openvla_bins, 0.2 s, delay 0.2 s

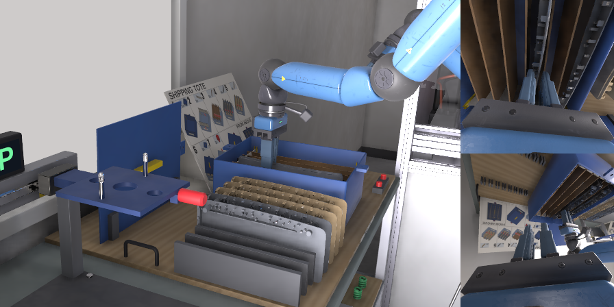R 363 -195 1481, -68 73 11, 18 30 -94, 16. L 98 21 1355, -4 96 29, -49 23 -84, 13. Base. Camera 549, 3 -95 -30

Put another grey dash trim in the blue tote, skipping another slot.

128 128 128 128 128 128 43 128 107 106 130 92 117 55 128 128 128
